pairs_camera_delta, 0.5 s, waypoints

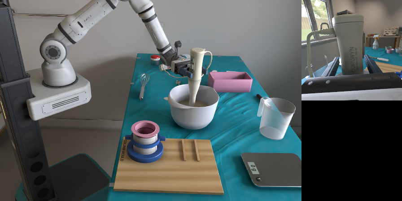R 196 -114 1134, 50 43 -76, -87 22 -44, 70. Base. Camera 701, 2 -87 -49

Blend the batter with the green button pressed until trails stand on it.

position x=-1 y=-47 z=-28 rotation rx=+0.1 ry=-3.5 rz=-1.9 | base forward=+0 left=+0 turn_left=+0.0
